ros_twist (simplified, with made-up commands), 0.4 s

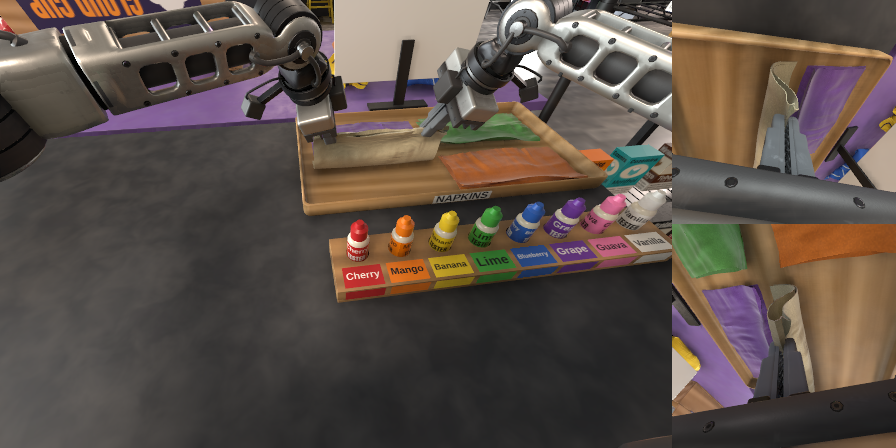R 577 -247 91, 41 26 -87, -91 1 -42, 2. L 578 -63 91, 41 -26 -88, 91 -1 42, 2. Base. Head -8 48. Camera 118 -11 367, 66 -9 -74, -14 -99 0

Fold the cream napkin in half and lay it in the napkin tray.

right_twist: {linear: {x: -0.055, y: 0.001, z: -0.047}, angular: {x: -0.01, y: 0.07, z: 0.00}}
right_gripper: {position: 0.004}
left_twist: {linear: {x: -0.055, y: 0.000, z: -0.045}, angular: {x: -0.01, y: 0.07, z: 0.00}}
left_gripper: {position: 0.000}
cmd_vel: {linear: {x: 0.000, y: 0.000}, angular: {z: 0.000}}
head: {pan: 0.00, tilt: 0.00}
